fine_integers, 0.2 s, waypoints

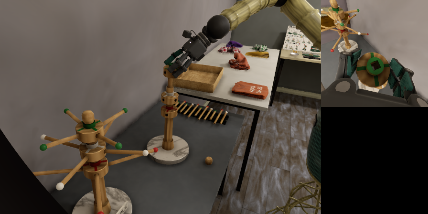R 734 122 464, 58 46 -67, 62 -78 0, 77. Camera 330 903 756, 44 -76 -47, -86 -51 2
73417,12185,46432,-24979,-8726,-11110,7718

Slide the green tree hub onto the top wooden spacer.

77017,7544,46897,-27024,-4849,-12074,6788
